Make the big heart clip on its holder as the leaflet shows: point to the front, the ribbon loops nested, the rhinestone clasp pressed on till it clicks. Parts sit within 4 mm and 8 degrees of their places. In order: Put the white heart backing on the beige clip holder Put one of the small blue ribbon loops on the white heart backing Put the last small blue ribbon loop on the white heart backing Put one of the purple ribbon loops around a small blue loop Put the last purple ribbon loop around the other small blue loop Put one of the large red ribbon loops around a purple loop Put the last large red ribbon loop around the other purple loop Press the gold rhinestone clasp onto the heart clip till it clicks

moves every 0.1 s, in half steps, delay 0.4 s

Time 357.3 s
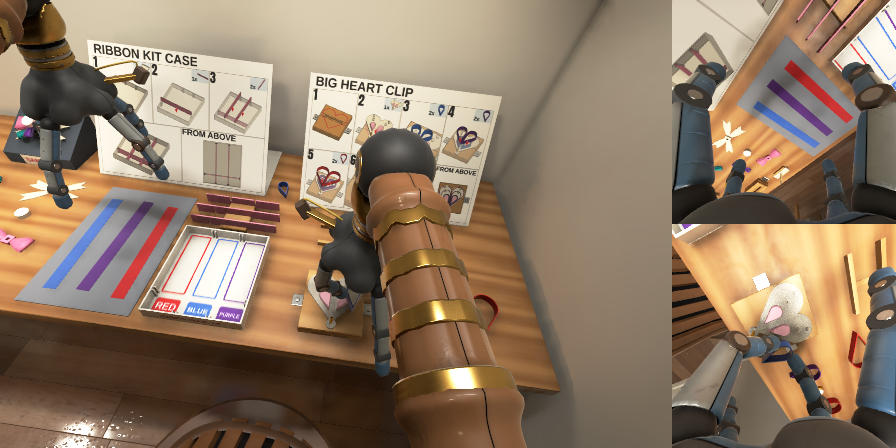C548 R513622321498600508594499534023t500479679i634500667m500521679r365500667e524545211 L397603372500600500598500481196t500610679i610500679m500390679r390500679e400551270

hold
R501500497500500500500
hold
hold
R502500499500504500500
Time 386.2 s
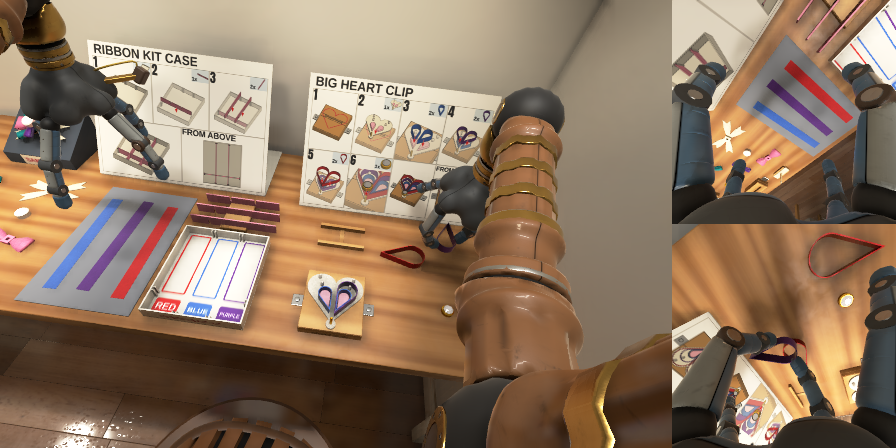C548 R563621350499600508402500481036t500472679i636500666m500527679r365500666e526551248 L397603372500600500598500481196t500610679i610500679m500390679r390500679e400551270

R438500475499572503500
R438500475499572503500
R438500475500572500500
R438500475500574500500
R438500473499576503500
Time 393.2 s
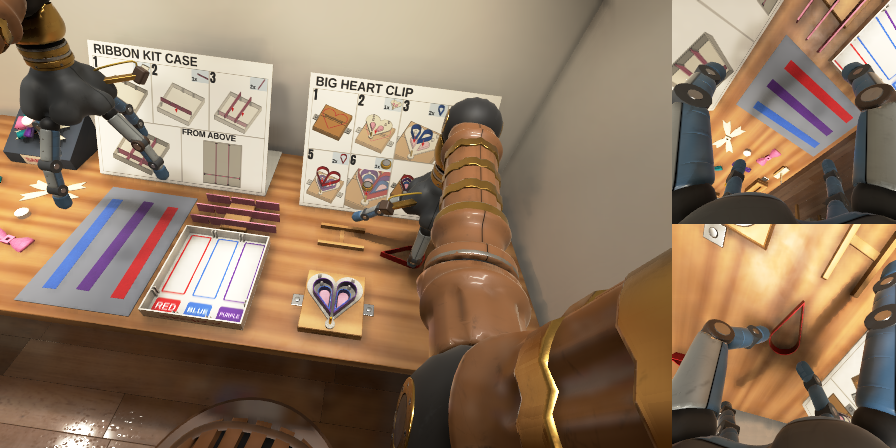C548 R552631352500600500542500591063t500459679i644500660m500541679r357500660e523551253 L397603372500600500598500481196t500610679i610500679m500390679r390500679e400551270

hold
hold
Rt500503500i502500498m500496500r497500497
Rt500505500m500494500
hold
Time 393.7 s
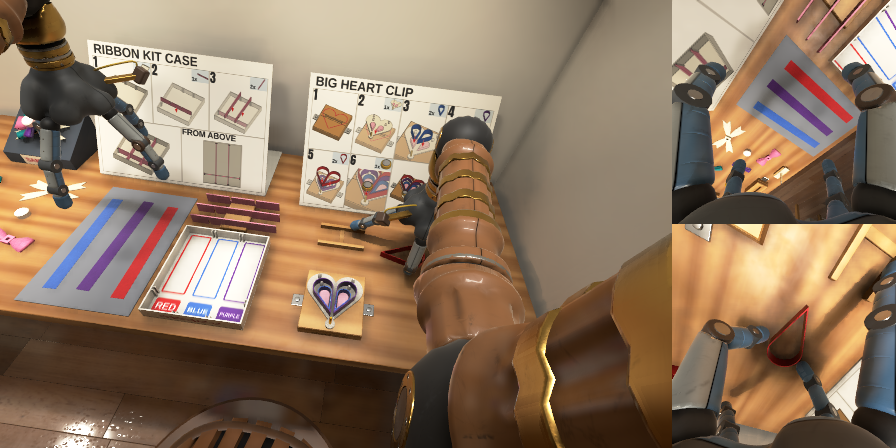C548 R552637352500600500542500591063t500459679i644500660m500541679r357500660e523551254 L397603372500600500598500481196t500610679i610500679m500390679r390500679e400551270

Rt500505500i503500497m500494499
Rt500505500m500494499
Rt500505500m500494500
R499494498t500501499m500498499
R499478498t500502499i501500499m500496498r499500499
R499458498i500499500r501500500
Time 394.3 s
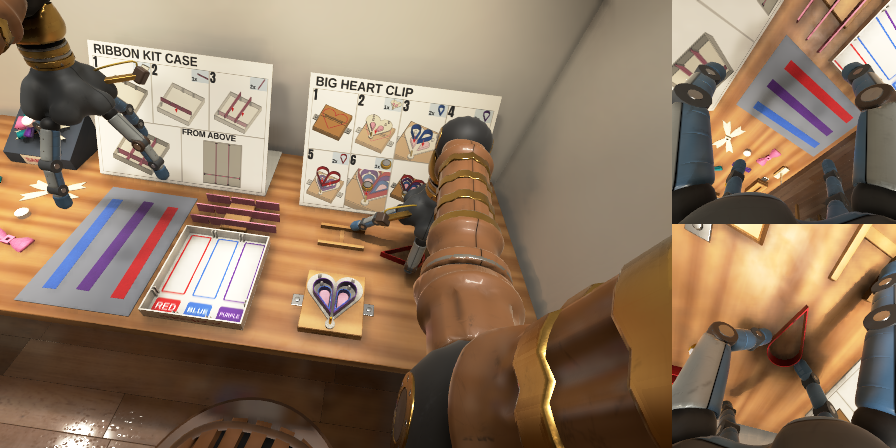C548 R552637352500600500542500591052t500464679i642500661m500535679r358500661e523551253 L397603372500600500598500481196t500610679i610500679m500390679r390500679e400551270

R499440498t500505499i499500501m500494498r501500501
R492434493500494500500i499500500m500495499
R467450475498468501500r499500499
R437472456498444501500
R418488445500430500500i495500503m500494498
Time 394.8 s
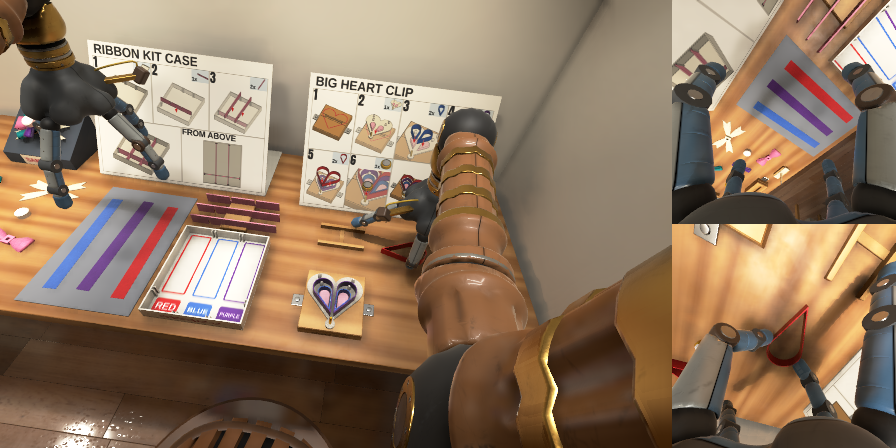C548 R552633352500600500542500591048t500465679i641500662m500533679r360500663e523551253 L397603372500600500598500481196t500610679i610500679m500390679r390500679e400551270

R414496440500424500500r502500501
R412500441498422501500i496500503r503500502
R415502442498424501500i498500502r504500503
R418502445498428501500
R427506449498434501500
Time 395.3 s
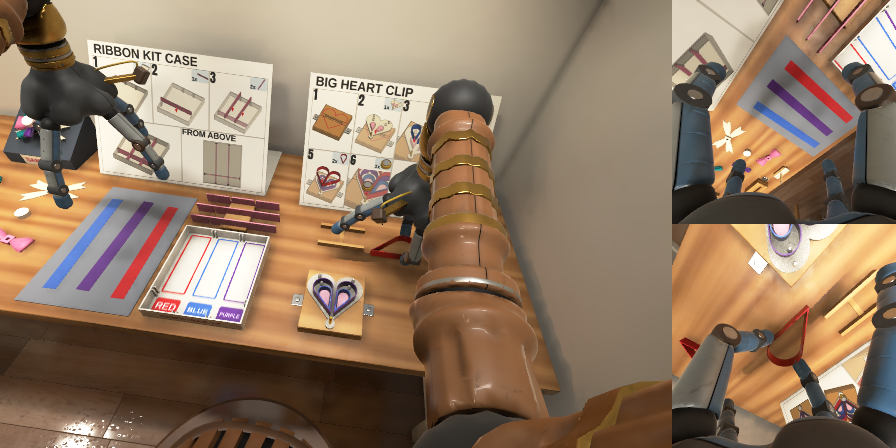C548 R540621345500600500507499600047t500466679i639500663m500534680r361500663e521551241 L397603372500600500598500481196t500610679i610500679m500390679r390500679e400551270

R452518467499458503500
R481528487501484502500
R496522495
hold
hold
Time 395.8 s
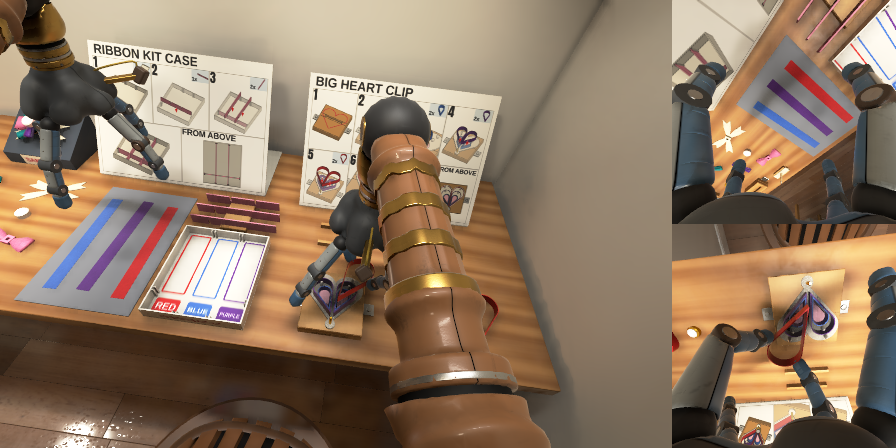C548 R518622330501600500441501581047t500466679i634500667m500533680r365500666e523549226 L397603372500600500598500481196t500610679i610500679m500390679r390500679e400551270

hold
R501500497
R504502498500498500500
R502506499
R500508500
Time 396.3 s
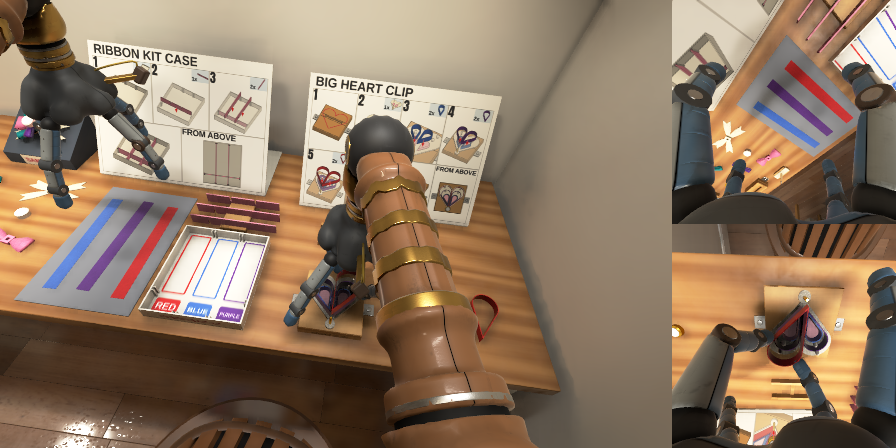C548 R515626328500600500435500576047t500466679i634500667m500533680r365500667e523549224 L397603372500600500598500481196t500610679i610500679m500390679r390500679e400551270

R502506499
R502504499
R502508499
R499512498
R499512498
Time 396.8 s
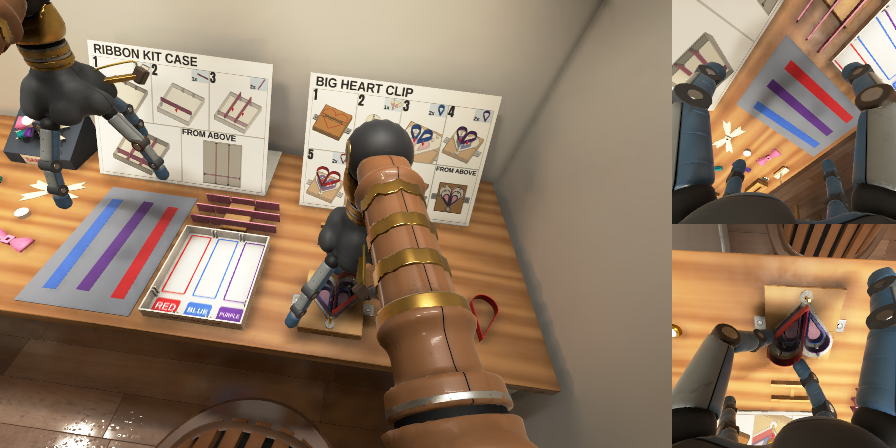C548 R515628328500600500435500576047t500466679i634500667m500533680r365500667e523549225 L397603372500600500598500481196t500610679i610500679m500390679r390500679e400551270

R501510497
R501506497
hold
hold
Rt500502499m500495498
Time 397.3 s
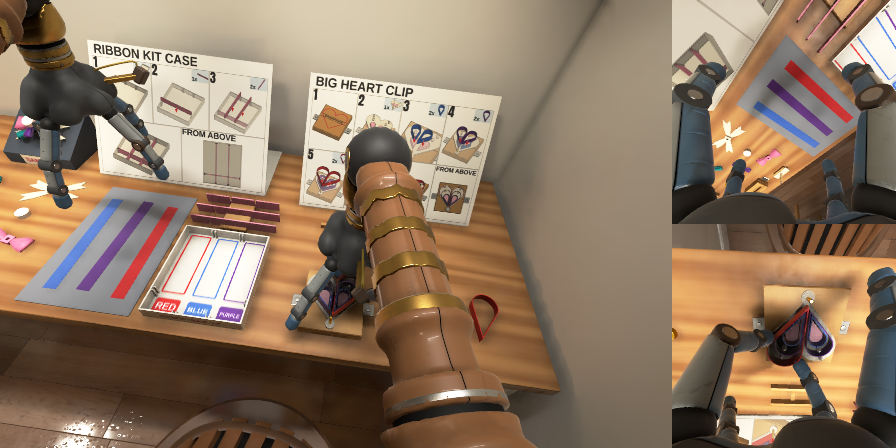C548 R516630328500600500435500576047t500466679i634500667m500533680r365500667e523549225 L397603372500600500598500481196t500610679i610500679m500390679r390500679e400551270

Rt500501500m500498500
Rt500499500m500501500
Rt500499500m500502500
Rt500498500m500502500
Rt500497500m500503500
Rt500495500i502500499m500506500r498500499
Rt500495499i507500495m500506499r494500495
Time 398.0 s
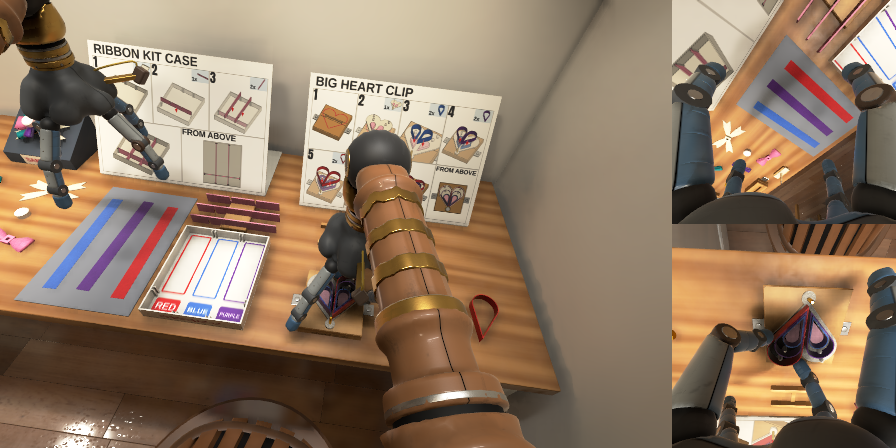C548 R516631328500600500435500576049t500465680i634500667m500534680r365500667e523549225 L397603372500600500598500481196t500610679i610500679m500390679r390500679e400551270

Ri509500493r492500493
Ri508500493r495500495
R499496498i506500495r496500497
R501480497
R507464497500498500500i502500498
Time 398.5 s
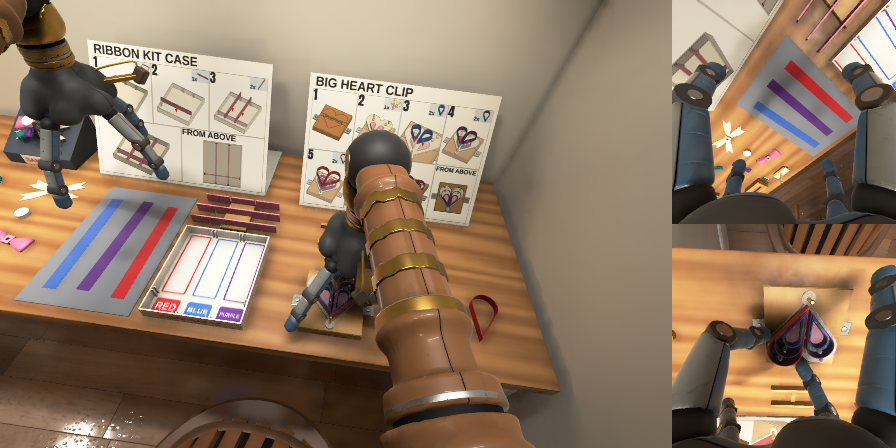C548 R516631328500600500435500576061t500460679i638500664m500540679r362500664e523549225 L397603372500600500598500481196t500610679i610500679m500390679r390500679e400551270

R536462497500488500500r495500496
R570472495500474500500r495500495
R593486491500466500500
R603494491500462500500r496500496
R608498491500462500500
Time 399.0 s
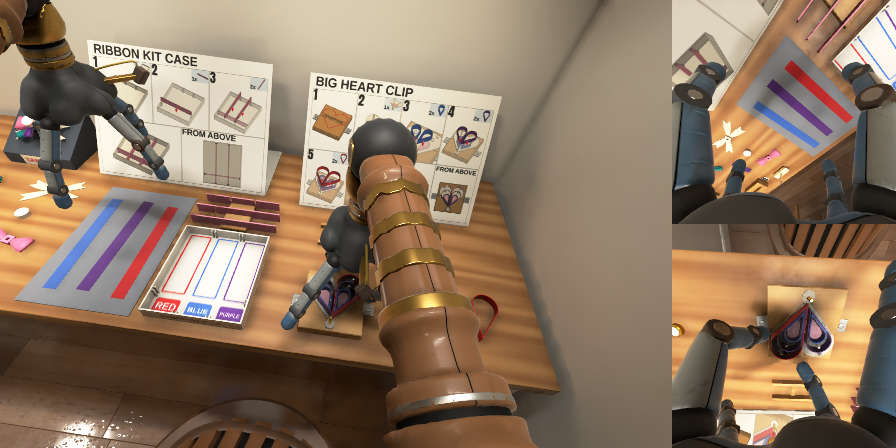C548 R517626328500600500433500574063t500459679i645500658m500542679r359500662e523549224 L397603372500600500598500481196t500610679i610500679m500390679r390500679e400551270

R606500492500462500500
R605500490499460498500
R605498490501460497500
R607498489501462497500
R605500490501462497500
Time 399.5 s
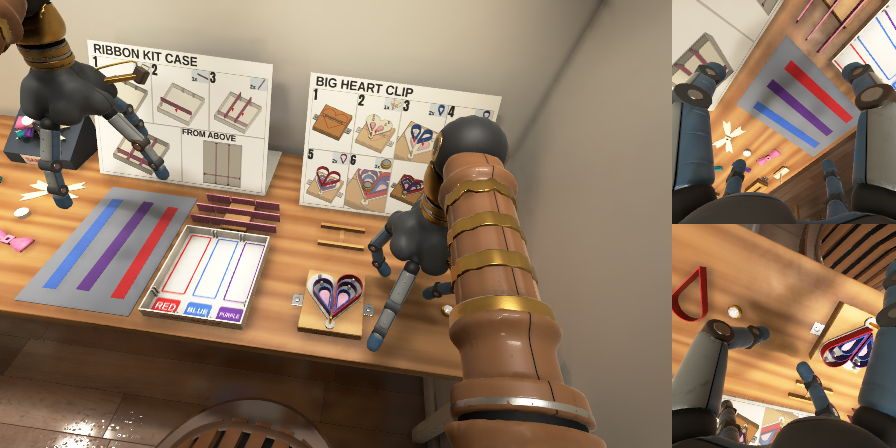C548 R544623326499600500412499548063t500459679i646500658m500542679r358500661e525548223 L397603372500600500598500481196t500610679i610500679m500390679r390500679e400551270

R602504492499464498500
R593508491499466498500
R557520494501478497500
R521530497
R504520498
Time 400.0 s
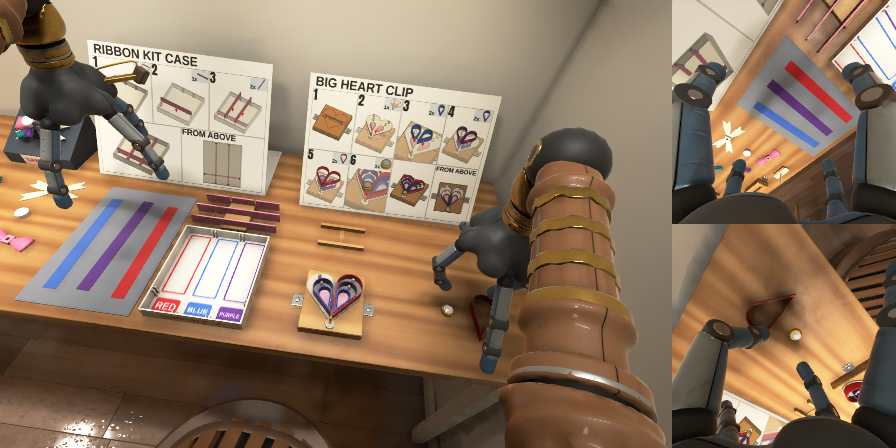C548 R573624324499600500401499512063t500459679i646500658m500542679r358500661e527549229 L397603372500600500598500481196t500610679i610500679m500390679r390500679e400551270

hold
R497498499
hold
hold
hold
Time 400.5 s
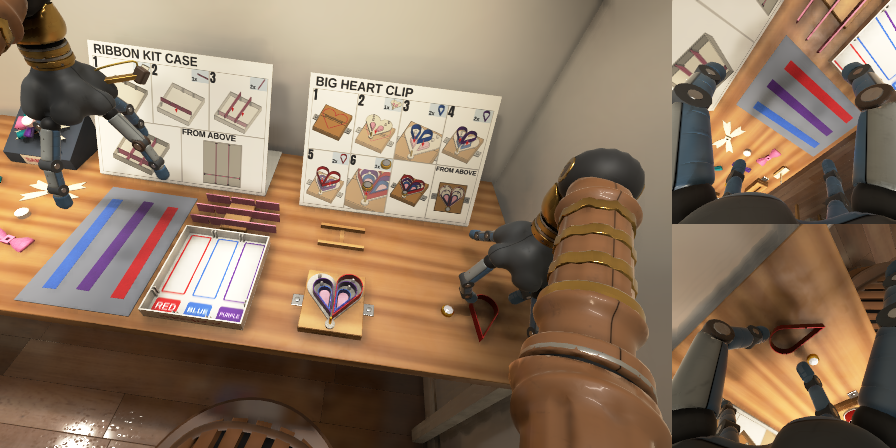C548 R583629323499600500400499499063t500459679i646500657m500542679r358500661e528550236 L397603372500600500598500481196t500610679i610500679m500390679r390500679e400551270

R499516498
R500534500
R500538500
R499534498
R499520498
hold
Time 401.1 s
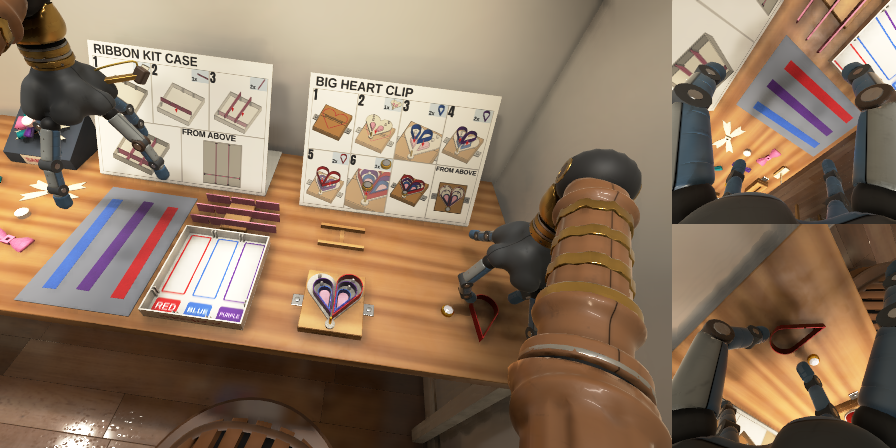C548 R583630323500600500400500499063t500459679i646500657m500542679r358500661e528550236 L397603372500600500598500481196t500610679i610500679m500390679r390500679e400551270

hold
hold
Rt500502500m500497500r496500496
Rt500504500m500495500
Rt500504500m500495500
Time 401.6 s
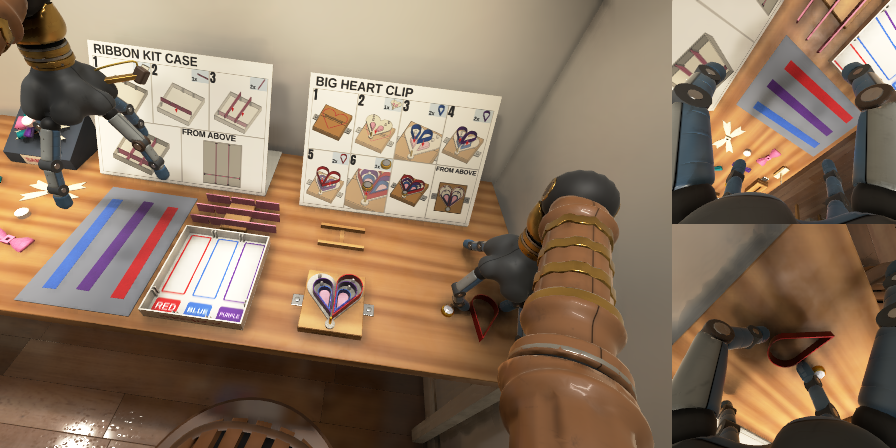C548 R583637324500600500400500499063t500459679i646500657m500542679r358500661e528550237 L397603372500600500598500481196t500610679i610500679m500390679r390500679e400551270

Rt500504500m500495500
Rt500504500m500495500
Rt500504500m500495500
Rt500504500m500495500
Rt500501500m500498499
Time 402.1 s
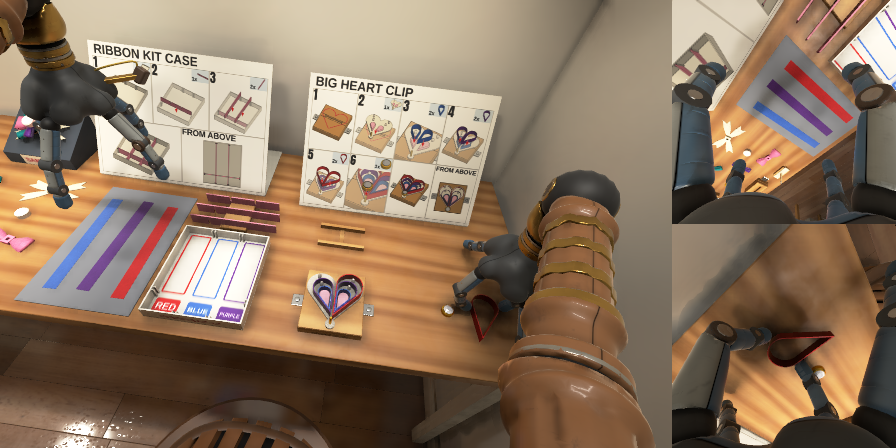C548 R583637324500600500400500499055t500463679i646500657m500537679r359500662e528550237 L397603372500600500598500481196t500610679i610500679m500390679r390500679e400551270

R499496498t500502499i497500503m500496498r497500497
R499480498i495500505r499500499
R499460498t500504498i494500505m500494498r500500499
R497444499t500504499i494500505m500495499r499500499
R491438500500498500500
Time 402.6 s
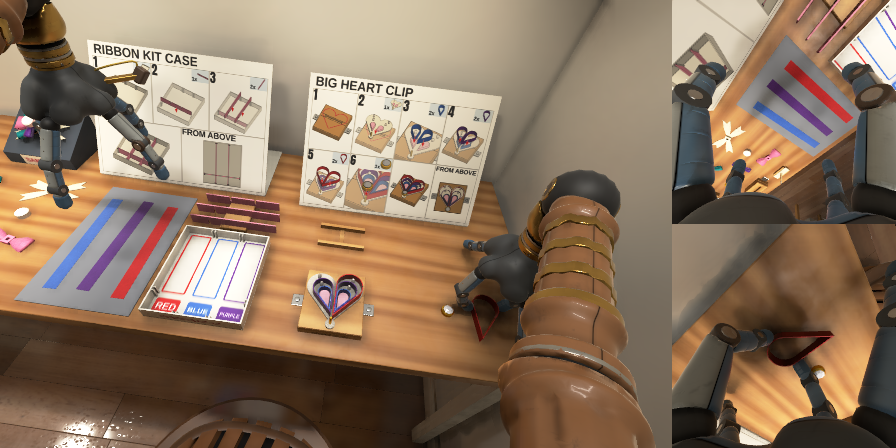C548 R583637324500600500400500499049t500466679i646500658m500534679r359500662e528550237 L397603372500600500598500481196t500610679i610500679m500390679r390500679e400551270

R461448500500490500500i496500503r497500498
R427466504498484501500
R406482505498478501500
R393494506501476502500i497500502r499500499
R388500504501476502500
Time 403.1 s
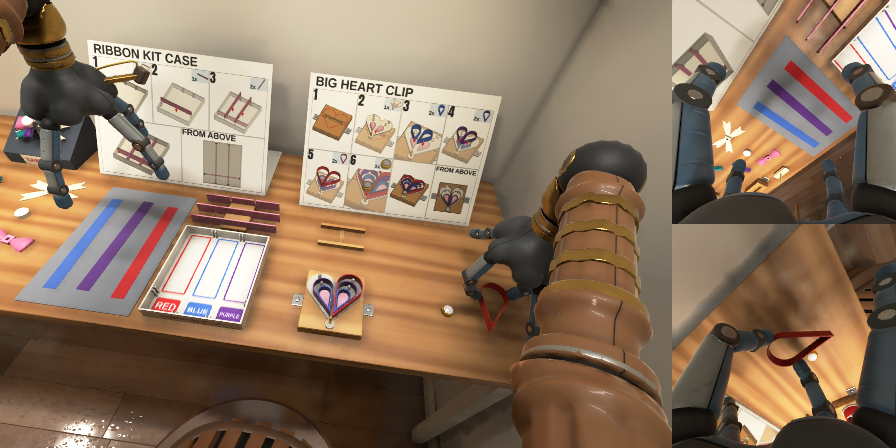C548 R582625324501600501400501498048t500466679i639500664m500533679r363500666e528550235 L397603372500600500598500481196t500610679i610500679m500390679r390500679e400551270

R388500504499476503500
R389500506499474503500r502500501
R390500508501474502500
R389500506501476502500r503500502
R389500506499476503500r503500502
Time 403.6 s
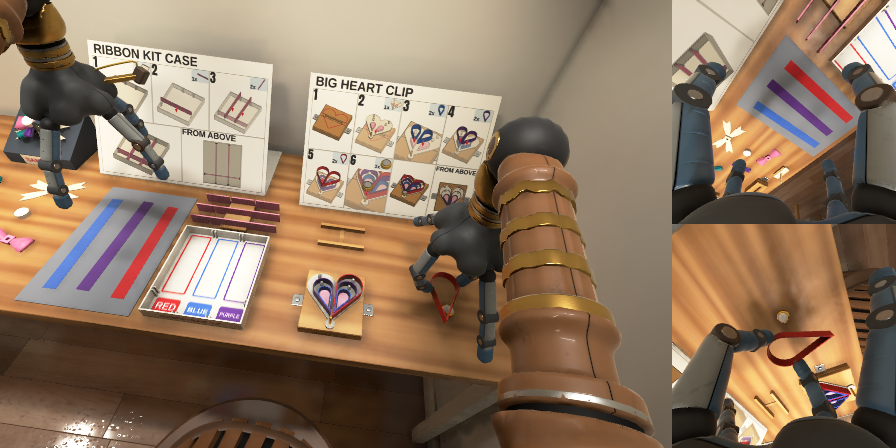C548 R555621325501600500403501477048t500466679i634500667m500533680r361500664e529548225 L397603372500600500598500481196t500610679i610500679m500390679r390500679e400551270

R391500505499476503500
R393500506501476502500
R398500506501476502500
R408504504500480500500
R444518501500488500500
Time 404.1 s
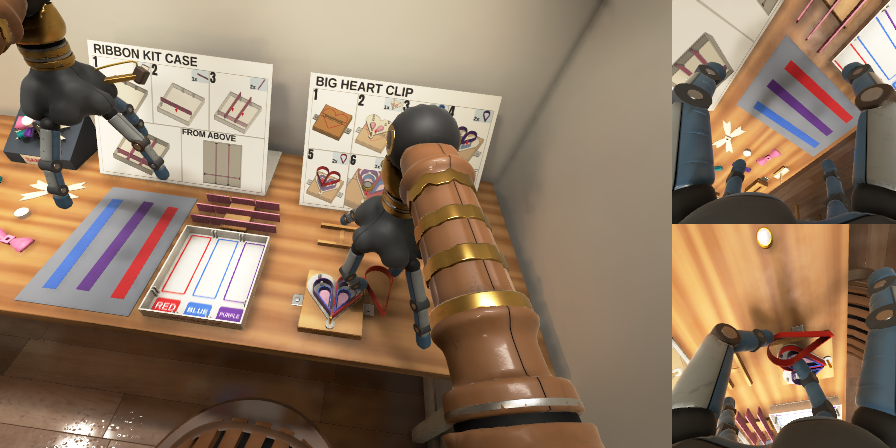C548 R524622328500600500411500455048t500466679i634500667m500533680r364500666e531548223 L397603372500600500598500481196t500610679i610500679m500390679r390500679e400551270

R478528499
R497520499
hold
R501498497501500502500
hold
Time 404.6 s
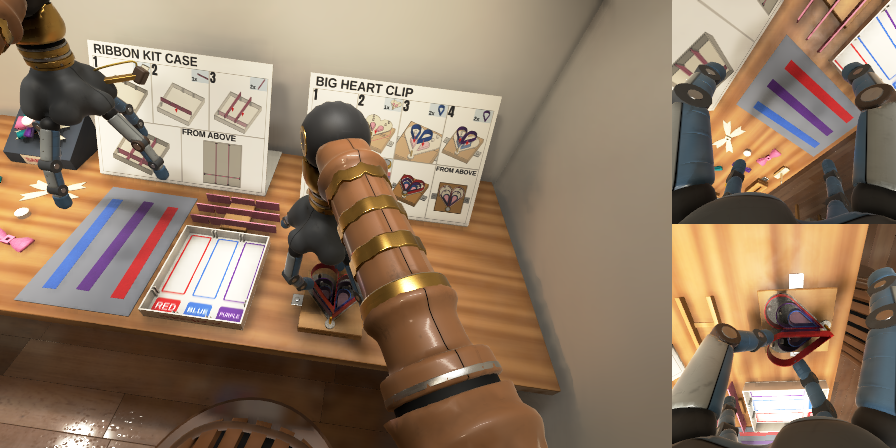C548 R502624329501600500420501440048t500466679i634500667m500533680r365500666e530549228 L397603372500600500598500481196t500610679i610500679m500390679r390500679e400551270

hold
R501500502500498500500
R499502503500496500500
hold
hold
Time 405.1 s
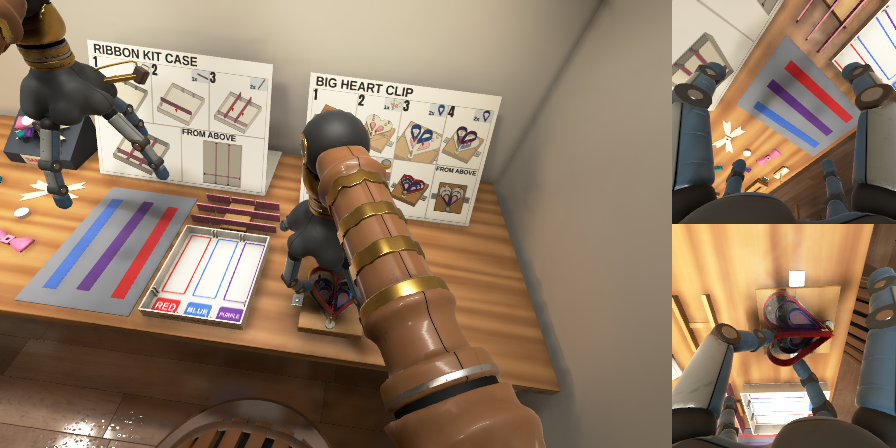C548 R502626329500600500420500440048t500466679i634500667m500533680r365500666e529549229 L397603372500600500598500481196t500610679i610500679m500390679r390500679e400551270

hold
R501500497502502499500
R501502497503504497500
R499504498
R500504500502500499500
R500504500
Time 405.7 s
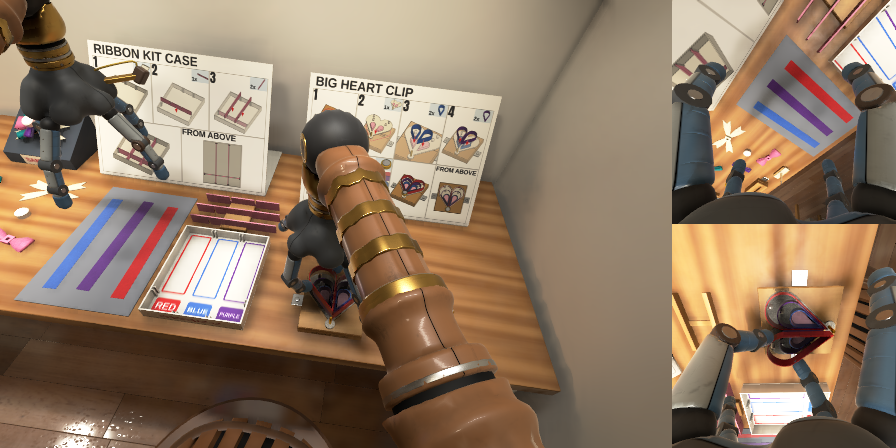C548 R502626329500600500421500439048t500466679i634500667m500533680r365500666e529549229 L397603372500600500598500481196t500610679i610500679m500390679r390500679e400551270

R500504500
R500508500
R501512497
R501512497
R501510497
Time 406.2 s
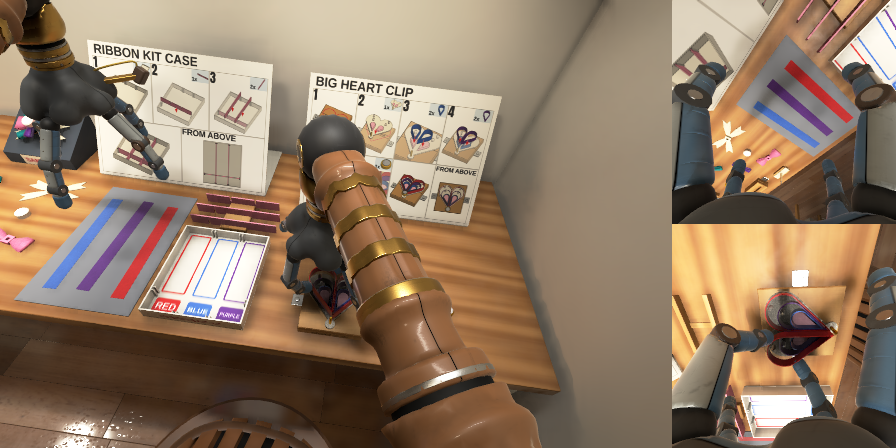C548 R502628330502600501420502440048t500466679i634500667m500533680r365500666e529549229 L397603372500600500598500481196t500610679i610500679m500390679r390500679e400551270

R499506498
hold
hold
hold
hold
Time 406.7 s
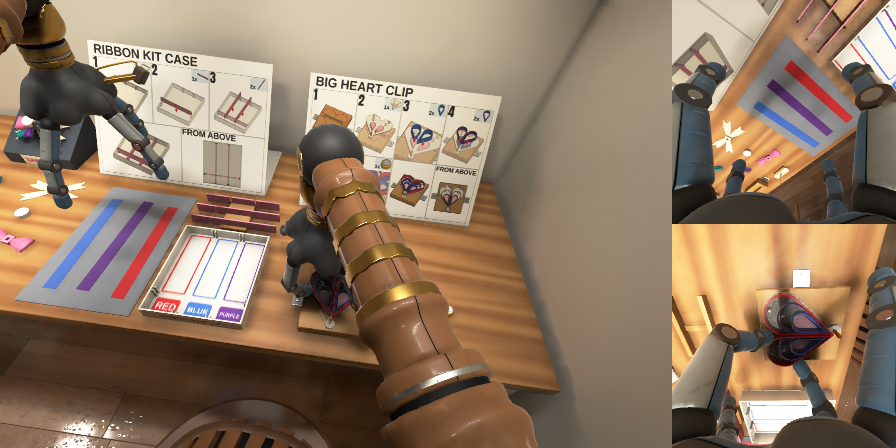C548 R502631330502600501420502440048t500466679i634500667m500533680r365500666e529549229 L397603372500600500598500481196t500610679i610500679m500390679r390500679e400551270

Rt500502499m500497499
Rt500501500m500499500
Rt500499500m500501500
Rt500498500m500502500
Rt500497500m500502500
Rt500497500m500503500
Rt500495500i504500497m500506500r496500497
Rt500497499i508500494m500505499r492500494
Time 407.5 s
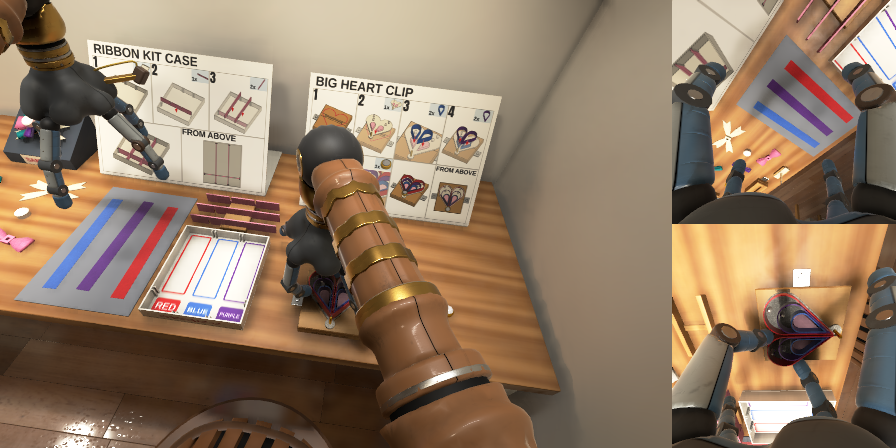C548 R502631330502600502420502440049t500466679i634500667m500534680r365500666e529549229 L397603372500600500598500481196t500610679i610500679m500390679r390500679e400551270

Ri509500493m500503499r491500493
Ri508500494r493500494
R501490497i505500496r495500496
R501470497i503500497
R501458497
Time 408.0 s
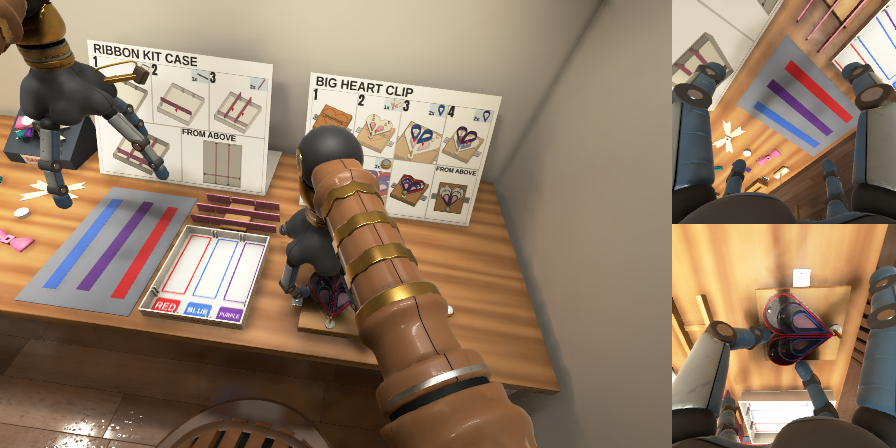C548 R502631330502600502420502440060t500460679i637500665m500539680r362500664e529549229 L397603372500600500598500481196t500610679i610500679m500390679r390500679e400551270

R500456500i501500499
R499464498
R501482497
hold
hold
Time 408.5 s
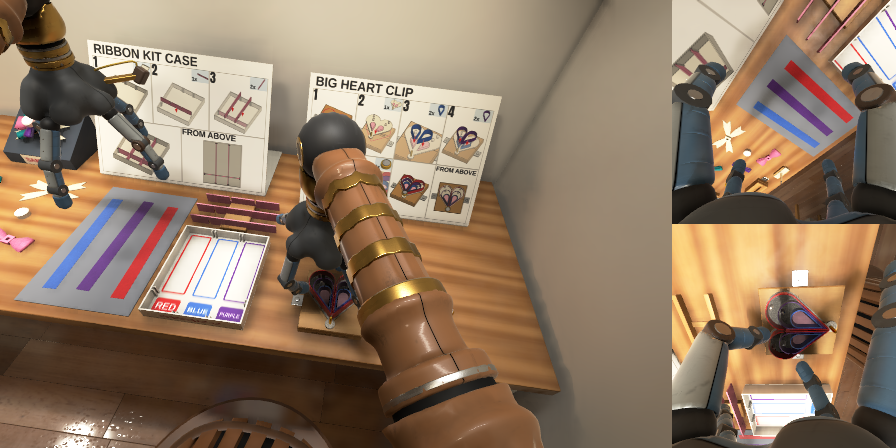C548 R502625330501600502420502440060t500460678i645500659m500540679r354500657e530549228 L397603372500600500598500481196t500610679i610500679m500390679r390500679e400551270

R500498500
Rt500497502m500502501
Rt500482506m500518505
Rt500462506m500542506
Rt500446501m500560500
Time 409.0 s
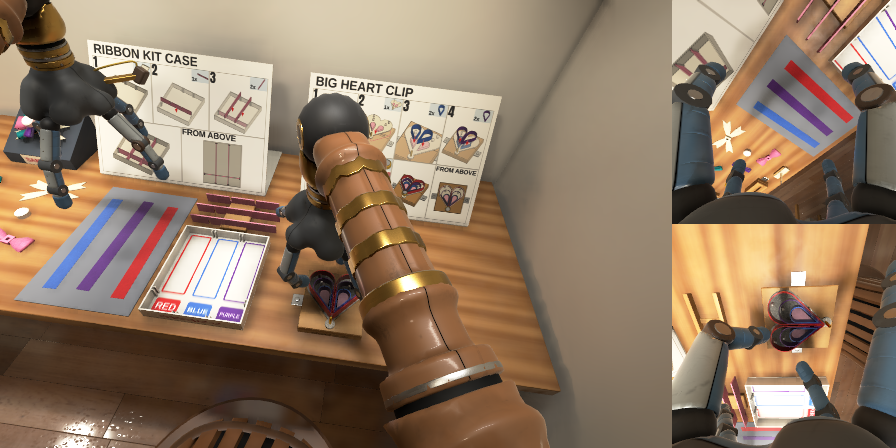C548 R502621330502600502420502440060t500460678i646500657m500540679r354500658e530549228 L397603372500600500598500481196t500610679i610500679m500390679r390500679e400551270

Rt500450496m500554495
hold
Rt500484496
Rt500492497
hold
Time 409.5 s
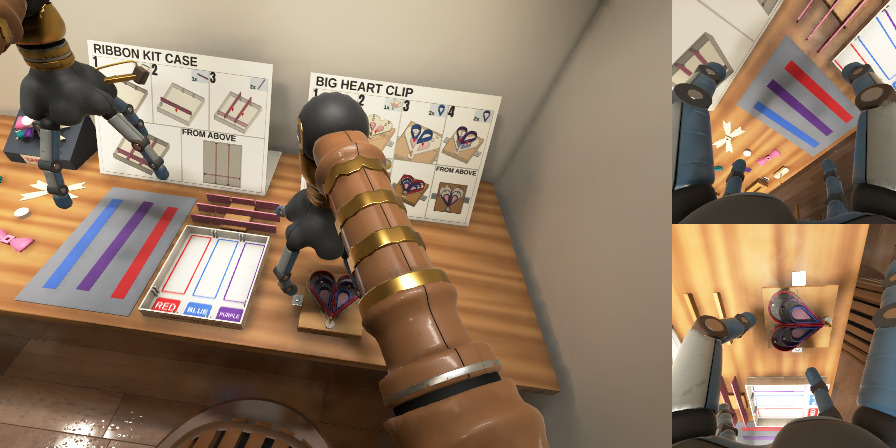C548 R502621330502600502420502440132t500425685i646500657m500576685r354500658e530549229 L397603372500600500598500481196t500610679i610500679m500390679r390500679e400551270

Rt500497499
R509500496500506500500t500513500m500496500
R528500494500520500500t500515501m500490500
R555500491500538500500m500488500
R586502486500560500500t500507500m500489500
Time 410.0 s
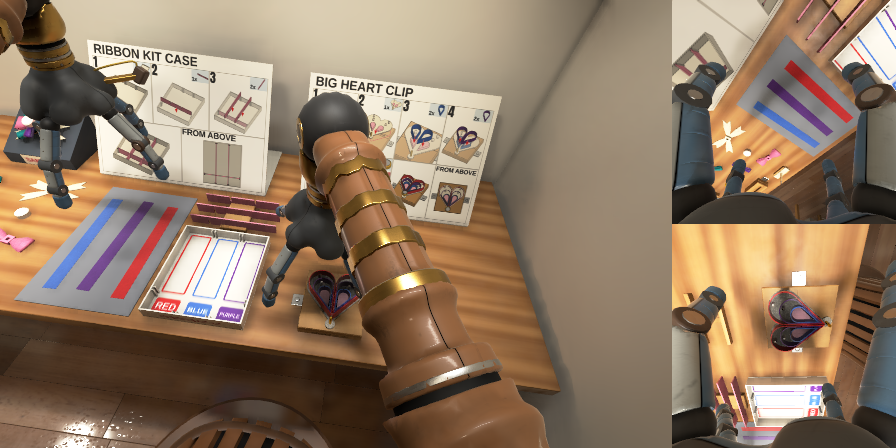C548 R502621330502600502420502440195t500389679i646500657m500610679r354500658e530549229 L397603372500600500598500481196t500610679i610500679m500390679r390500679e400551270

R605504484498572501500t500505500m500489500
R611502483501576502500m500489500
R613502482500578500500t500505500m500489500
R613504482500578500500t500506500m500489500
R612502485500578500500t500508500m500489500
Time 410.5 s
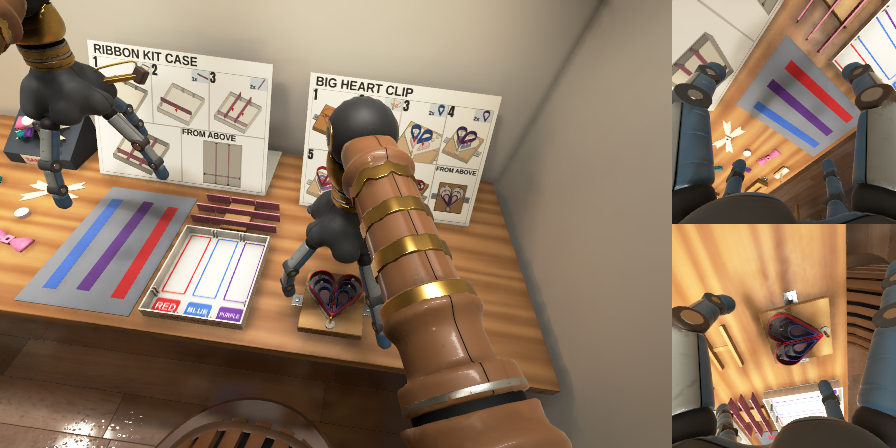C548 R513621328502600501406502466174t500404679i646500657m500597679r354500658e529548225 L397603372500600500598500481196t500610679i610500679m500390679r390500679e400551270

R611502483500578500500t500508500m500489500
R606508483500574500500t500508500m500489500
R590524486500562500500t500507500m500489500
R566538490501544497500t500507500m500488500
R530544493501522497500t500508500m500488500
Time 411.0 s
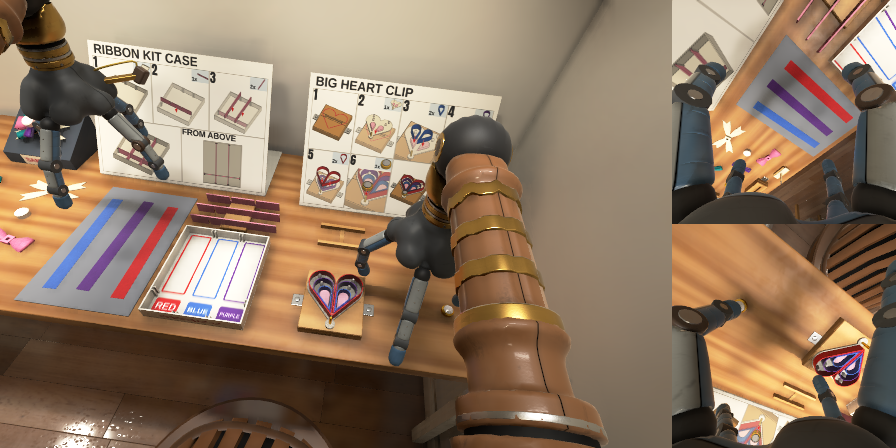C548 R544622324500600500408500539149t500413679i646500657m500581679r354500658e525548222 L397603372500600500598500481196t500610679i610500679m500390679r390500679e400551270

R507538497t500508500m500488500
R497518499t500509500m500488500
R497504499t500511500m500487500
Rt500512500m500487499
Rt500512500m500487494
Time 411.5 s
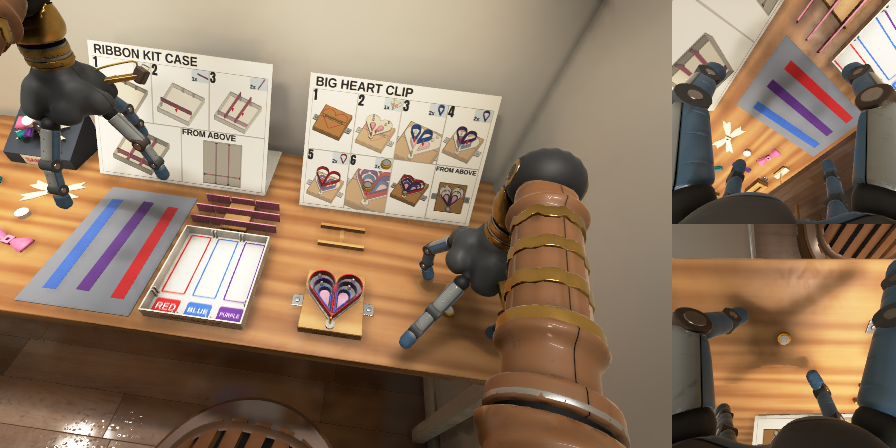C548 R565630321499600500438499579120t500425679i646500657m500565679r354500658e523549227 L397603372500600500598500481196t500610679i610500679m500390679r390500679e400551270

Rt500513500m500487489
Rt500513500m500489487
Rt500513495m500489489
Rt500513489m500490493
R499498498t500511487m500496497
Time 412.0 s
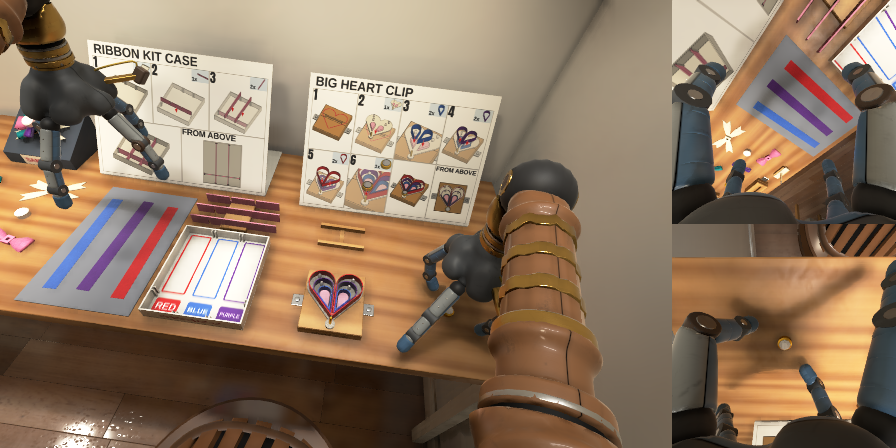C548 R565633321500600500438500578086t500441679i646500657m500546678r354500658e523549227 L397603372500600500598500481196t500610679i610500679m500390679r390500679e400551270

Rt500511488m500497499
Rt500511493m500497500
Rt500508497m500499500
Rt500497504i497500503m500497498r502500501
Rt500492504i499500500m500499500r500500499
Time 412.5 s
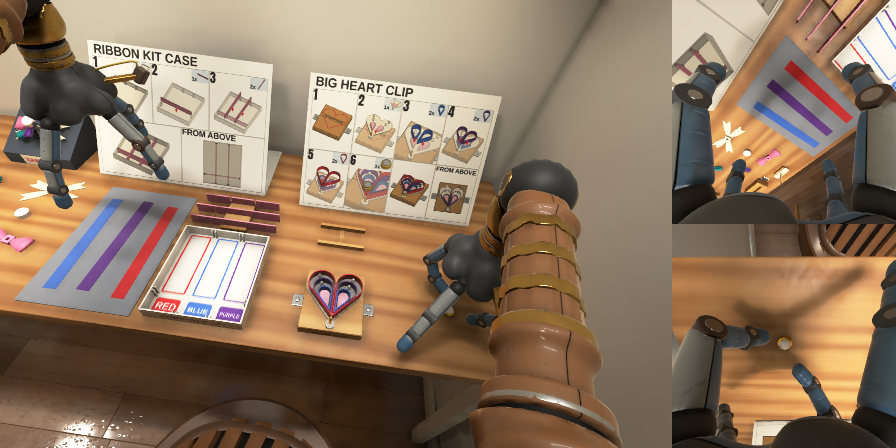C548 R565633321500600500438500578048t500462670i646500657m500530663r354500658e523549227 L397603372500600500598500481196t500610679i610500679m500390679r390500679e400551270

Rt500498499r499500499
Rt500503496i501500499
Rt500506497
R499504498t500504498i504500496m500498499r501500501
R499518498i501500499r505500505
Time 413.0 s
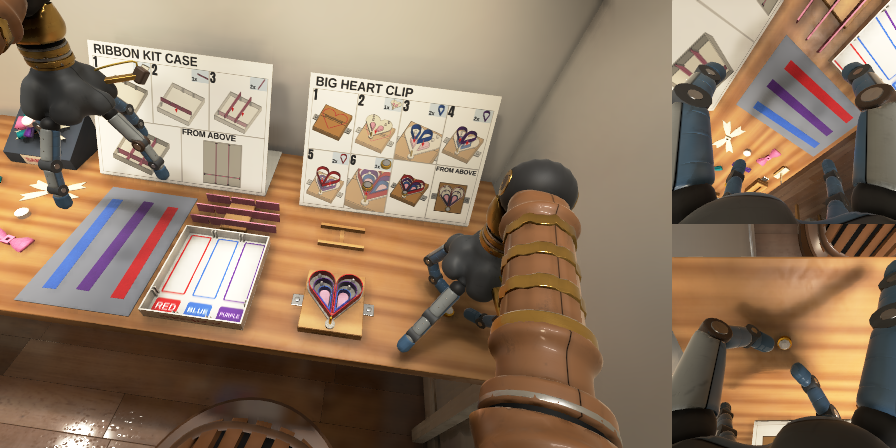C548 R565633321500600500438500578041t500467666i645500658m500527662r356500659e523549227 L397603372500600500598500481196t500610679i610500679m500390679r390500679e400551270

R499530498t500502500i504500497m500501500r501500500
R499534498i503500497m500501501
R499532498i504500496
R499524498
R499516498r499500500
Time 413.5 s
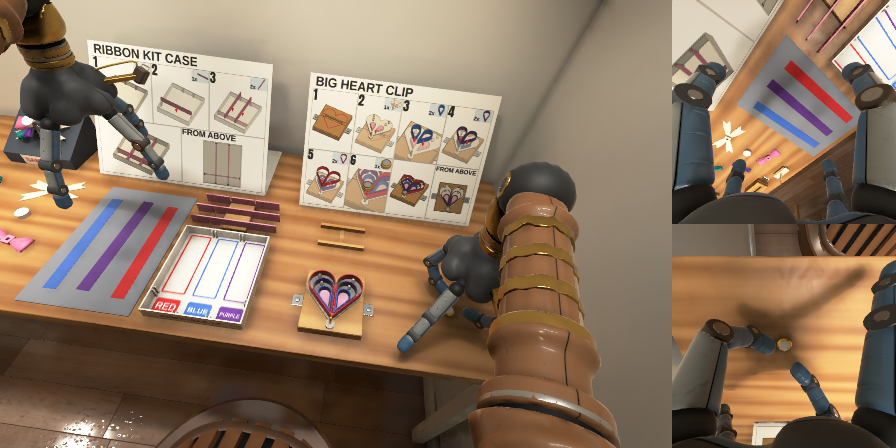C548 R565634321500600500438500578035t500471662i642500661m500526662r354500658e523549227 L397603372500600500598500481196t500610679i610500679m500390679r390500679e400551270

Rr500500501
Rr500500501
hold
hold
Rt500504500m500495500
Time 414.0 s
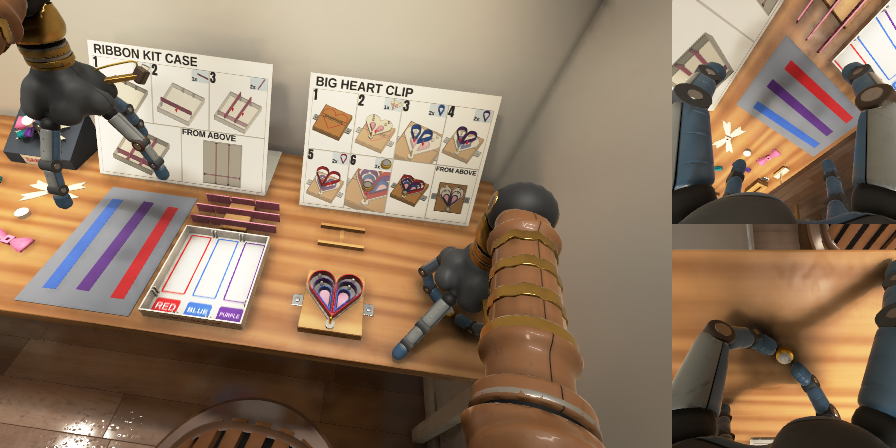C548 R565642321500600500438500578035t500473663i646500658m500527663r354500657e523549229 L397603372500600500598500481196t500610679i610500679m500390679r390500679e400551270

Rt500505500
Rm500495500
Rt500505500m500495500
Rt500505500m500495500
Rm500495500
Rt500500499m500499499
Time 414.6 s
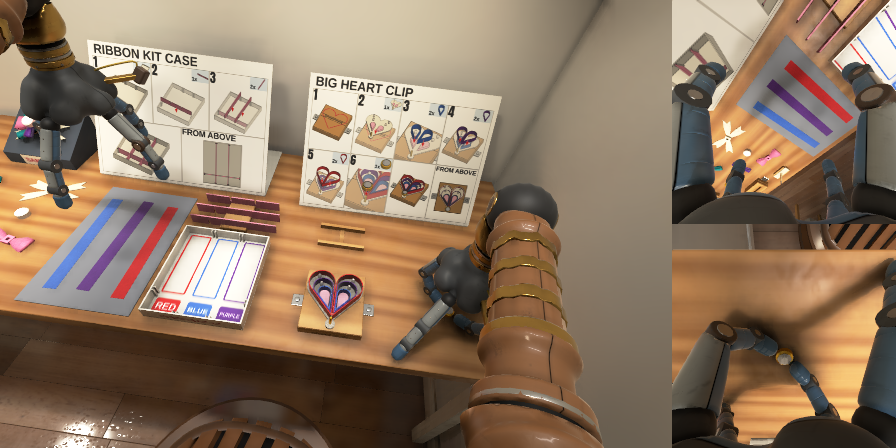C548 R565642321500600500438500578029t500476663i646500657m500524663r355500658e523549228 L397603372500600500598500481196t500610679i610500679m500390679r390500679e400551270

R499498498t500501498i497500503m500496497r501500501
R499490498t500503497i493500506m500495496r506500505
R499478498i492500506r509500507
R499462498i492500506r509500507
R499448498i492500506r508500506
